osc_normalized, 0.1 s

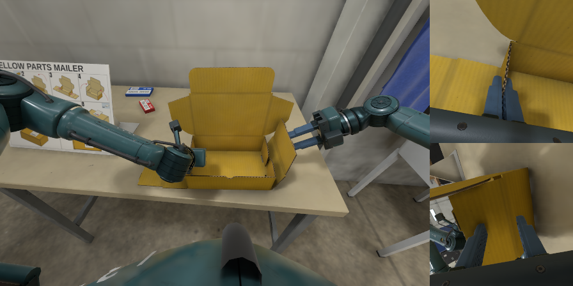R 494 -177 116, -5 85 -53, 4 -52 -85, 43. L 485 124 45, 76 4 -65, 6 -100 1, 2. Base. Head 6 44. Camera 110 8 460, 72 7 -69, 10 -99 0

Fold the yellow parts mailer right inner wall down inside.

[-0.004, 0.068, -0.013, -0.021, -0.002, -0.001, 0.05, 0.000, 0.000, 0.000, 0.000, 0.000, 0.000, 1.00, 0.000, 0.000, 0.000, 0.000, 0.000]
